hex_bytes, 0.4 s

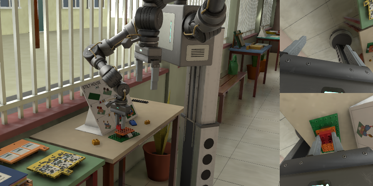R -81 654 1740, -1 100 0, -77 0 64, 30. L 31 259 1114, 0 100 0, -39 0 92, 110. Base. Camera 725, 1 26 97, 100 -4 0

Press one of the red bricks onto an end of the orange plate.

7EB7F98377F98037EEFF1800800800800800800000800800800
